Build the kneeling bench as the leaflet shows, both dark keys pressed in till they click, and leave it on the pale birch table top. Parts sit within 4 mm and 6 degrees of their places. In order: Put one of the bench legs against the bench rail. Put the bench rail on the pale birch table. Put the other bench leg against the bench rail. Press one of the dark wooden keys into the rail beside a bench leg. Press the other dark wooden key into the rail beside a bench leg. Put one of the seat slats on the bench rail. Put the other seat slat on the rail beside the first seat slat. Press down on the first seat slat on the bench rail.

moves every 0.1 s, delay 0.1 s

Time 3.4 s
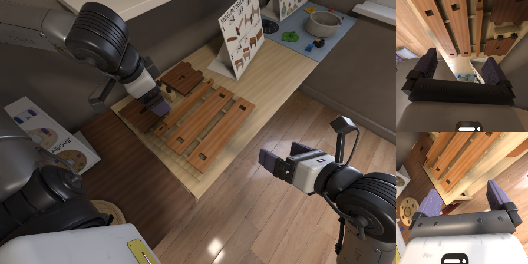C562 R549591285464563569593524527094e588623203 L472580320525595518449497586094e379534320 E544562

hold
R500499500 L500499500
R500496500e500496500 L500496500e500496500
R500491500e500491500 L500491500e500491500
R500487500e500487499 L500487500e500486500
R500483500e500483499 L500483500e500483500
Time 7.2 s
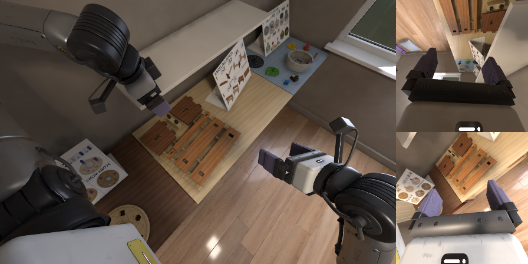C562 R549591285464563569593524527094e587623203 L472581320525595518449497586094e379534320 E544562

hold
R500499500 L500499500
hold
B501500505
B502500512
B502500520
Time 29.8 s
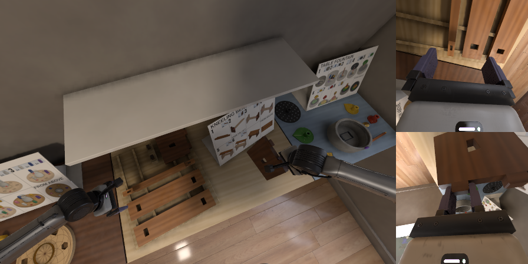C566 R590659288516597521454489588030e644589234 L418676255531594515545500411094e353599189 E495566

B513456501
B511461500
B509467500
B507473500
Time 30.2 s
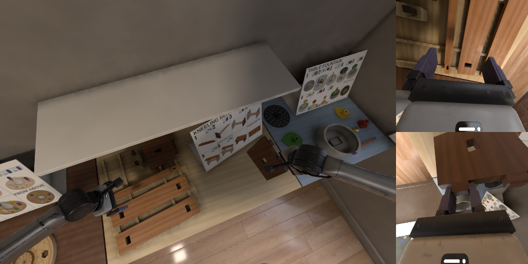C566 R590659288516597521454489588030e645589234 L418676255531594516545500411094e354599189 E495566

B505481500
B504488500
hold
hold
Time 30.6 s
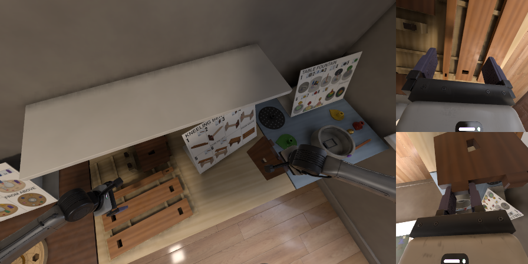C566 R590659288516597521454489588030e647589234 L418676255531594516545500411094e356600190 E495566

hold
hold
hold
hold
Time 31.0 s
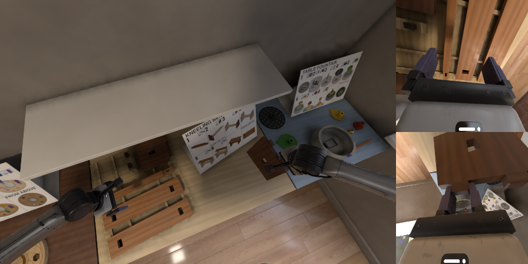C566 R590659288516597521454489588030e647589235 L418676255531594515545500411094e356599190 E495566

hold
R505507501502501498500 L497511505500500500461
R511516502504501496500 L495523511
R515524502504502494500 L493533516
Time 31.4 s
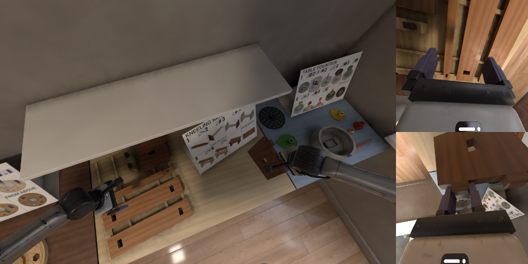C566 R592662288518596522455488588030e647590234 L417679256531594515545500411094e357601190 E495566

R516526503505502494500 L491538519500501500500
R514523503505502495500 L492534517
R511516502504501496500 L495524511
R505508501 L497512505
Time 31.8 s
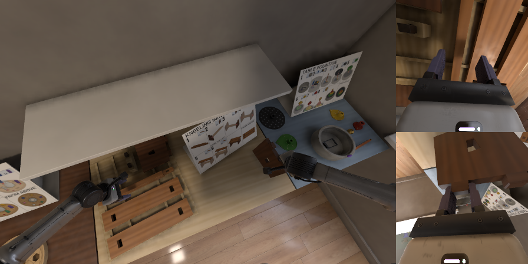C566 R598672289527592528456486589030e646594234 L414694263531594515544500410059e363613193 E495566

hold
R500499500
hold
hold
hold
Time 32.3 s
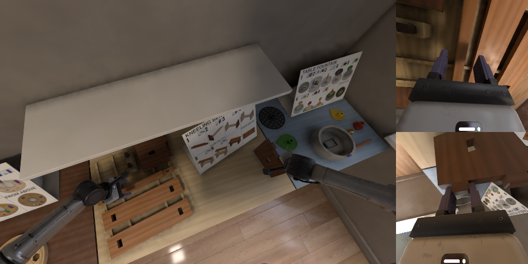C566 R599674289528592529456486589030e646595234 L413696264531594515544500410055e364616193 E495566

hold
R500505500501501499500 L503509502
R499510500 L506519503
R499510500 L508523504
R500508500 L508523504
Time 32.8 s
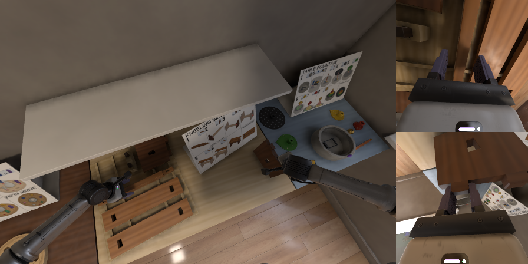C566 R599677289530591529456486589030e645597234 L415701265531594515544500410055e366619194 E495566

R500506500 L506519503
R500504500 L504514502
R499502500 L502507501
hold
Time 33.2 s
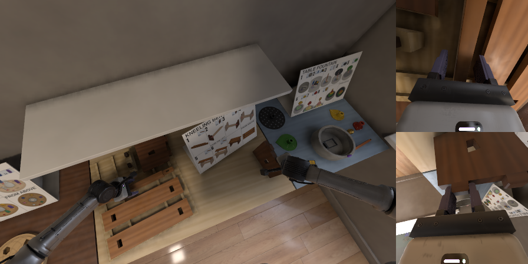C566 R599679289529591529457486589030e644599234 L418709266531594515544500410055e371625195 E495566

hold
hold
L500500500500501500460
L500500500500501500460
L500500500500500500460
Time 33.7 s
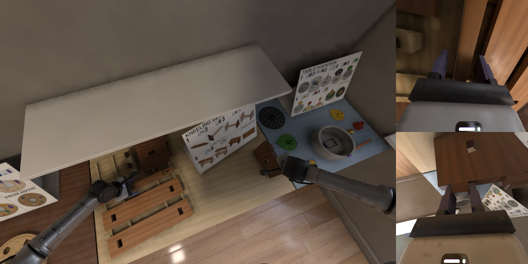C566 R599679289529591529457486589030e644599234 L418709266531594515543500410055e371626195 E495566

L500500500500500500460
L500500500500500500460
L500500500500500500467
hold
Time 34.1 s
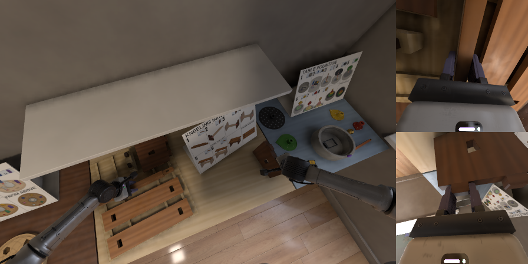C566 R599679289529591529457486589030e644599234 L418709266531594515543500410024e371626195 E495566

hold
L500498500
L501490500
L505481500
L520481499
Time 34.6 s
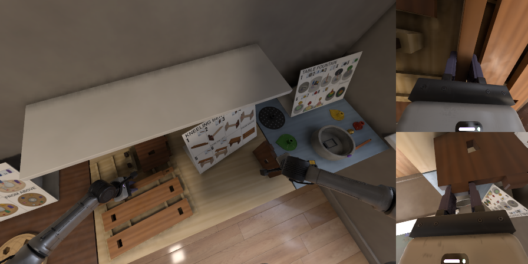C566 R599679289529591529456486589030e644599234 L418707266531594515543500410024e371625195 E495566

L537485497
R501500500500500500500 L549489497500501499500
L552492498e524526502
L553494499500501499500e529529503
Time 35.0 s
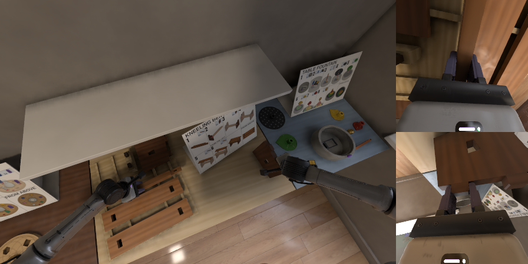C566 R599679289529591529456486589030e644599234 L432701265531594514543500410024e374629195 E495566

L554495499
L553496501500500499500
L553498502
L553500503500500499500
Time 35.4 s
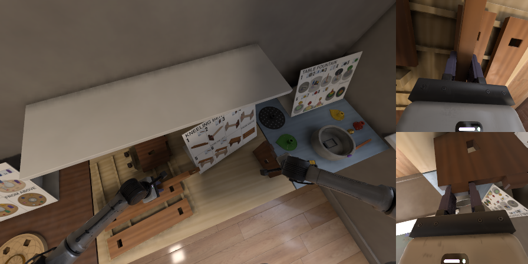C566 R599679289529591529457486589030e644599234 L455699265531594514542499409024e388641198 E495566

L554500504
L553500505500500500500
L553500505500499500500
L552500505500499500500
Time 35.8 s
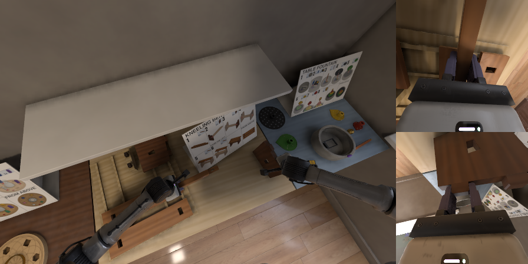C566 R599679289529591529457486589030e644599234 L479699266531594514542499409024e406652204 E495566

L552499506500499500500
L553499506
L553498505
L553498505
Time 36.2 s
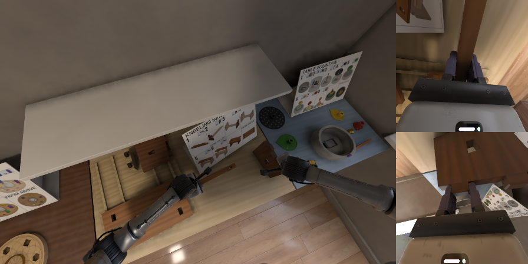C566 R599679289529591529457486589030e644599234 L502699269530594514544499410024e426657210 E495566

L552499505
L551500504501500500500
L548501503501499499500
L538500502
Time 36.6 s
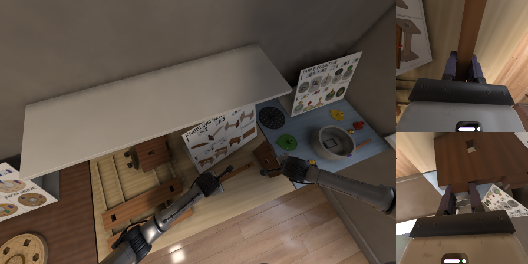C566 R599679289529591529457486589030e644599234 L525699271530594514544500410024e446658216 E495566

L526500501
L513500501501501499500
hold
hold
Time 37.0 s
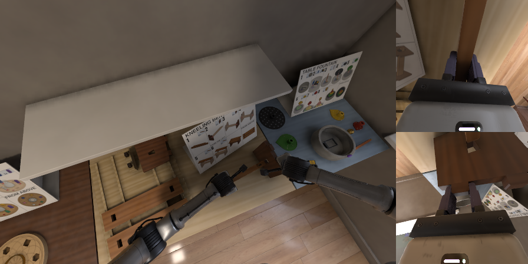C566 R599679289529591529456486589030e644599234 L538700272531594515544500410024e456657218 E495566

hold
hold
hold
hold
Le498499504
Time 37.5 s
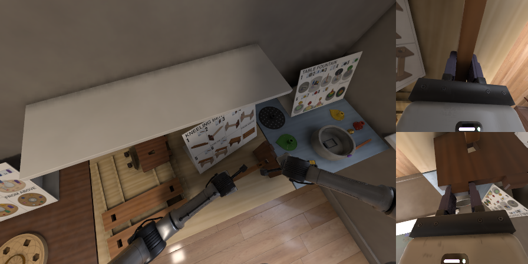C566 R599679289529591529456486589030e644599234 L538700272531594515544500410024e456657218 E495566

Le491497516
Le485495527
Le484494530
Le481490539
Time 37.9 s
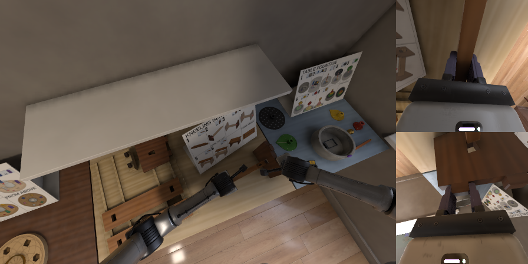C566 R599679289529591529456486589030e644599234 L538700272531594515544500410024e454656222 E495566

Le485489536
L503499501499500500500e495492524
L508499502e502492521
L508498507500499500500e507495510
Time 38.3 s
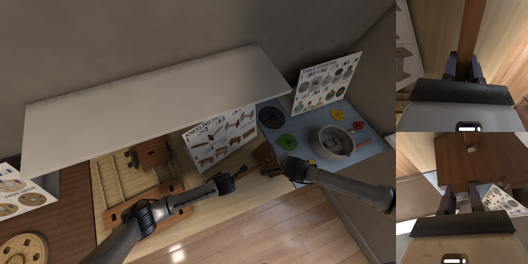C566 R599679289530591529456486589030e644599234 L539700272530594515544500410024e448652235 E495566

L508498504
R500500500 L508499504
L509499505
L512499506
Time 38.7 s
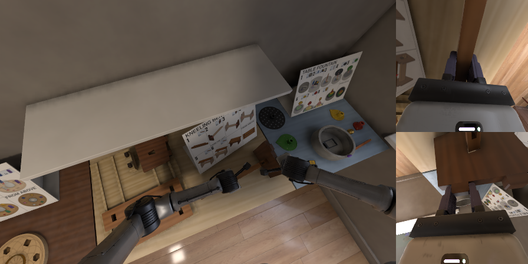C566 R599679290530591529457486589030e644599234 L542700274531594515545499411024e451651238 E495566

L515499508
R500500500499500502500 L517500509
R502501501499500503500 L517500509
R503501502499500503500 L513499506
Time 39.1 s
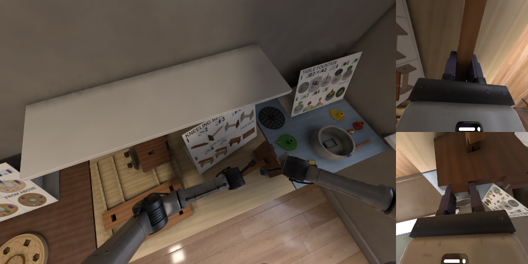C566 R599680290529591529457486589030e644599234 L549700278531594515545500410024e458649240 E495566

R503501502499500503500 L509499504500500501500
R503501502499500503500 L507500504
R504501502499500503500 L506500504e507495508
R502501501499500502500 L504499502e504495508
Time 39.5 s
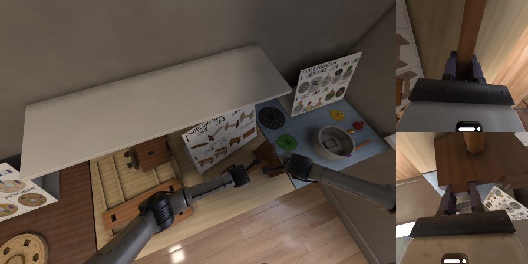C566 R601680290525593527458486589030e645597234 L554700280531594515545500410024e464647241 E495566

Le502497504
hold
hold
L500501500500500500531
hold
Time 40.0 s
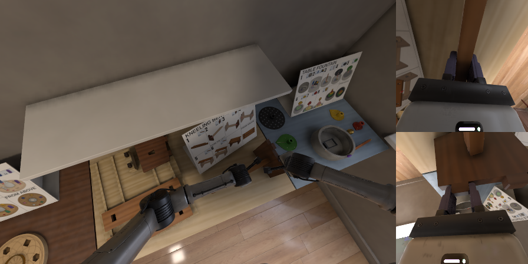C566 R601680291525593526458486589030e645597233 L554700280531594515545500411024e465646243 E495566

hold
hold
hold
hold
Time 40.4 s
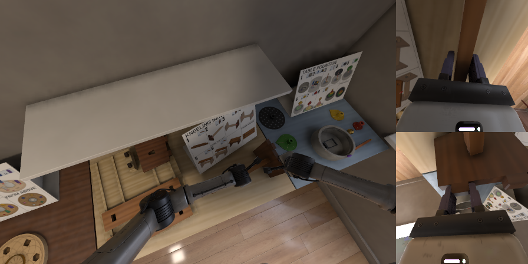C566 R601680291525593526458486589030e645597233 L555700280531594516545500411036e465646243 E495566

hold
hold
L499499500
R501501501 L497491499
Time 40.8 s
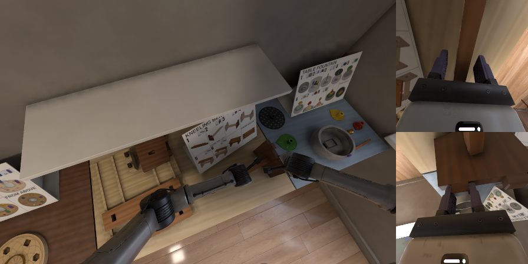C566 R601680291525593526458486589030e645597233 L555700280531594515545500411055e465646243 E495566

R502501501499500502500 L493481497
R502501501 L484473498497500502500
R502501501499500502500 L473469500494499505500
R502501501 L462471503490498507500
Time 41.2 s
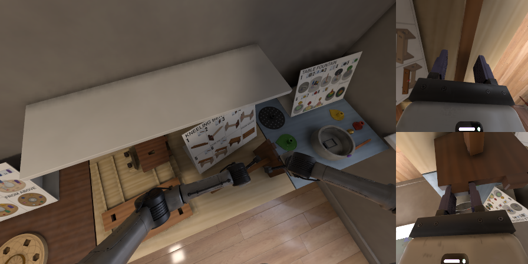C566 R602680291523594526458486590030e645596233 L549691279529595513545498411055e460646245 E495566

R503501501499500502500 L454477504487497508500
R502501501 L448484505487497507500
L447489505488497504500
L446494505490498502500
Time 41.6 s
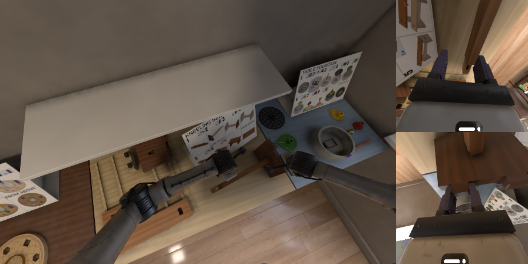C566 R602680291521595525458486590030e646595233 L529681281519598497549488414055e448646248 E495566

L445497505492498501500
L446500507494499500500
L447503509495500499500
L448506512498501499500
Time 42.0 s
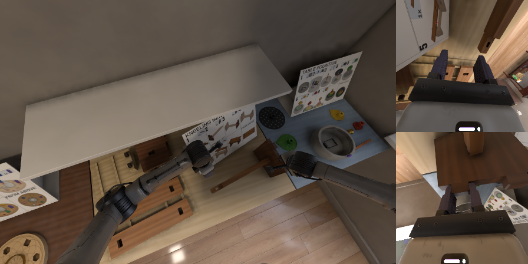C566 R602680291521594525458486590030e646595233 L505680284519597487551479417055e430646247 E495566

L449509515501502499500
L451512519503504499500
L453516523504506500500
L457519528506507501500
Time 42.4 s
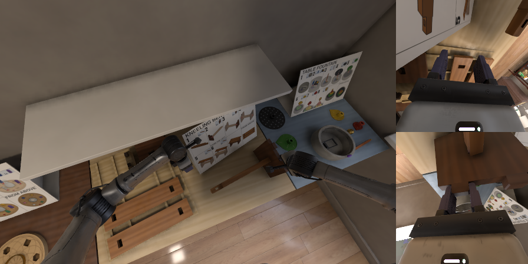C566 R602680291521594525458486590030e646595233 L483685291520597488547480414055e413642244 E495566

L461523531508507502500
L466525532509508503500
L470526533509508503500
L477523529508507503500
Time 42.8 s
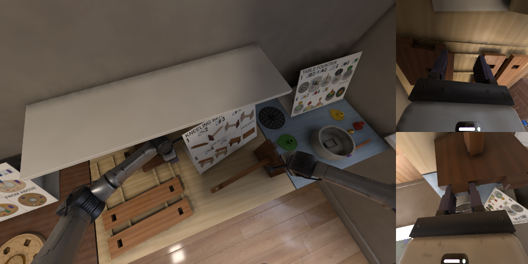C566 R602680291521594525458486590030e646595233 L466695305516599497536491407055e405638246 E495566

L484518521507505503500
L493510512
L498504505502501501500
hold
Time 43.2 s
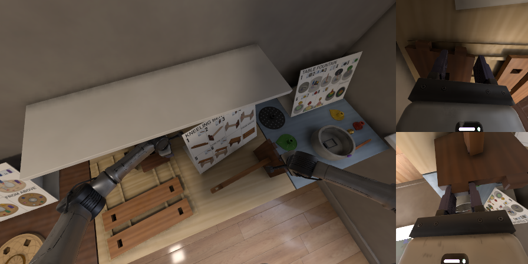C566 R602680291521594525458486590030e646595233 L460701313513599504531499405055e406637248 E495566

L500500499500500500500
hold
L500500500
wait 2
L502510500
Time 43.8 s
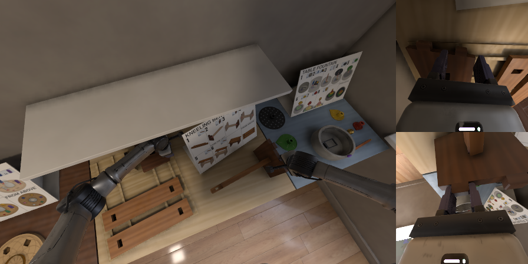C566 R602680291521594525458486590030e646595233 L460702313513599504530500405055e406637248 E495566

L503520501
L504525501500500499500
L504524501
L503520500
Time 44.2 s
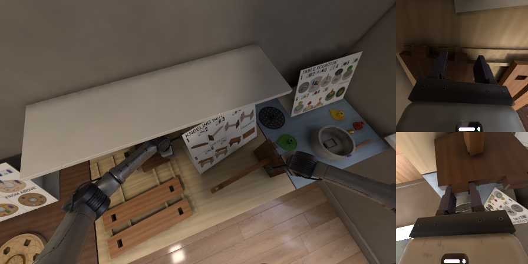C566 R602680291521594525458486590030e646595233 L462709313513599504530500405055e410639248 E495566

L502514501
L500507501
hold
hold
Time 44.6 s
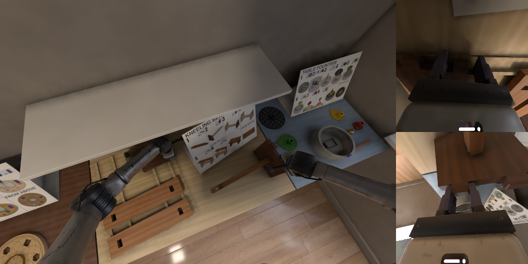C566 R602680291521594525458486590030e646595233 L462715314514599504530499405055e413640248 E495566

L500500500500500500497
hold
hold
hold
L501500500500500500497
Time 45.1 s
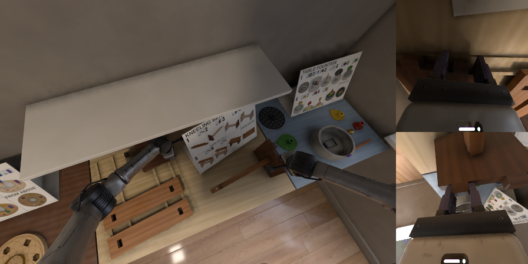C566 R602680291521594525458486590030e646595233 L462715314514599504530500405052e413640248 E495566

hold
L500500500500500500497
hold
L500500500500500500497
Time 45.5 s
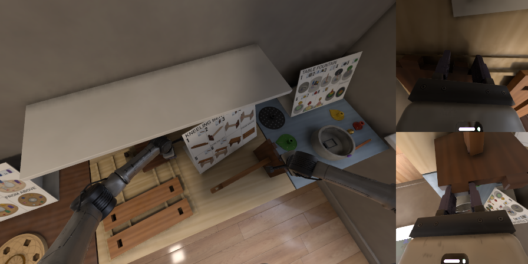C566 R602680291521594525458486590030e646595233 L462715313514599504530500405046e414640248 E495566

hold
L500500500500500500497
hold
L500499500500500500497
